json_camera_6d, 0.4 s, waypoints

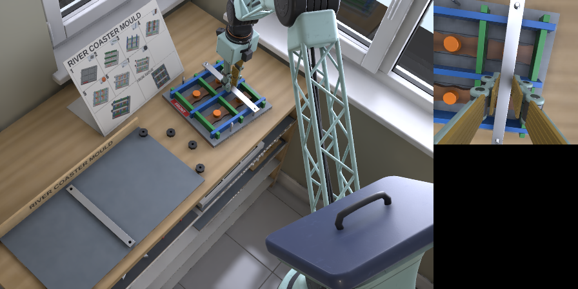R 50 -224 1863, -9 56 83, 74 -51 43, 23. Camera 2289, 9 -55 -83
{"arm": {"position": [0.050, -0.224, 1.863], "rotation": [-0.662, -0.654, 0.367, 0.744, -0.513, 0.427], "gripper": 0.023}}

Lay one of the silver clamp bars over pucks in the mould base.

{"arm": {"position": [0.050, -0.222, 1.866], "rotation": [-0.662, -0.654, 0.366, 0.744, -0.514, 0.427], "gripper": 0.000}}
